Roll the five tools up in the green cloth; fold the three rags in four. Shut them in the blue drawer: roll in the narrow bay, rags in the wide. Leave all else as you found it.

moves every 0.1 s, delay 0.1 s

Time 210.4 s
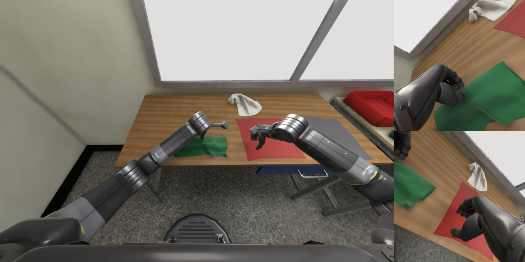C549 R573626339500600492499508600040t515519625i521575625m504574625r488575622l472577609e626586260 L508635358500600499497499400021t515472625i521435626m504437625r487433621l472430609e445609289 E500549

L482492498500501500500t500518500i500481499m500484500l501485500
L478490498t500518500i500481499m500482500r500482500l500483499
L474489497t500518500i500482500m500481501r500482500l500484497
L473489497501501500500t500517500i500484500m500479500r500481500l499486495
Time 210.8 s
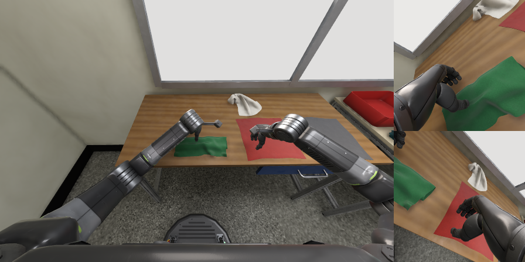C549 R573626339500600492499508600040t515519625i521575625m504574625r488575622l472577609e626586260 L501632358500600500497500400060t515492625i521414625m504419625r487415622l472411609e440609289 E500549

L473491497
L473493496500501500500l500496498
L473494496
L473496496500501499500
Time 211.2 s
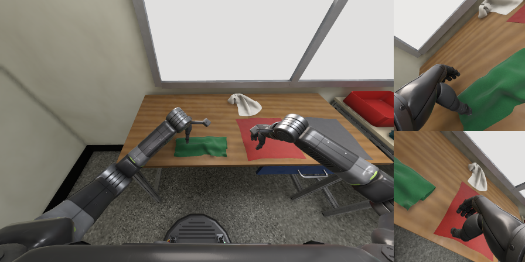C549 R573626339500600492499508600040t515519625i521575625m504574625r488575622l472577609e626586260 L488629357500600500495500400090t515506625i521401626m504401625r487400622l473403606e429609286 E500549

L473497496500502499500
L472497495e475497493
L473497496
L477498497500501500500
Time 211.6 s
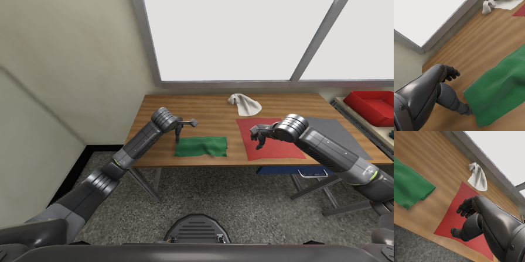C549 R573626339500600492499508600040t515519625i521575625m504574625r488575622l472577609e626586260 L478628355500600500493500400090t515506625i521401626m504401625r487400622l473402606e421609283 E500549

L482498497
L486498497
L491499497
L495499499
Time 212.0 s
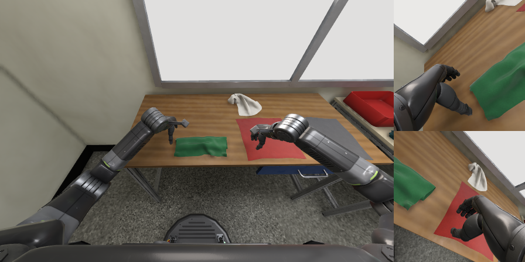C549 R573626339500600492499508600040t515519625i521575625m504574625r488575622l472577609e626586260 L471627354501600500492500400090t515506625i521401626m504401625r487400622l473402606e415608281 E500549

hold
hold
L499499499
R498499500t500496500i500504500m500505500r500504500l500504500 Lt500497500i500504500m500504500r500504500l500501501
R495499501t500491500i500509500m500510500r500510500l501507500 L500500499t500496500
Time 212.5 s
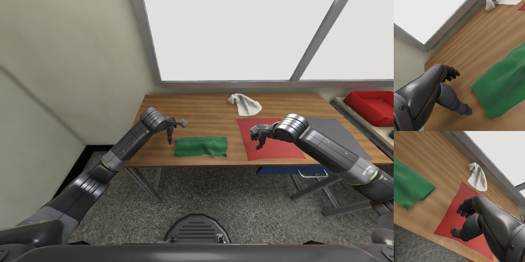C549 R573626339500600492499508600041t515519625i521575625m504574625r488575622l472577609e626586260 L471627354500600500492500400090t515506625i521401626m504401625r487400622l473402606e414608280 E500549

R491500503t500486500i500514500m500515500r500514500l501511500 L502502499
R487500505501500500500t500483500i500516500m500516500r500517500l500512498 L503503499t500498500
R483500506t500482500i500517500m500517500r500515500l500513496 L503503499t500501500l500498499
R479501508501500500500i500510501m500512500r500512500l500510496 L504504499t500499500i500501500m500501500l499500500
